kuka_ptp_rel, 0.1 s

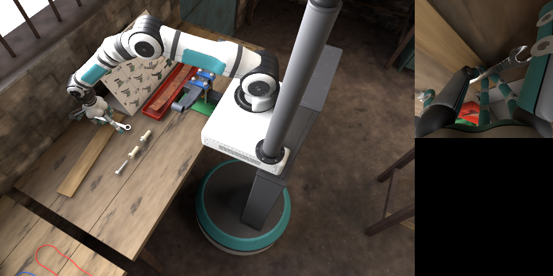R joints -18 67 67 -7 51 107, 681 182 882, -3 -11 -99, 10 -99 11, 20, tips 0 -11 149, 112 -37 129, 11 19 151, -11 19 151, -112 -37 129. Torso joints 812. Base. Camera -76 649 1923, 24 -48 -85, -90 -44 0

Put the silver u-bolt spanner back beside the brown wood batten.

GRIP(24.2)
SET_thumb({thumb_x 0.0, thumb_y -5.0, thumb_z 1.8})
SET_middle({middle_x 1.3, middle_y 4.1, middle_z 1.0})
SET_ring({ring_x -1.5, ring_y 4.4, ring_z 1.1})
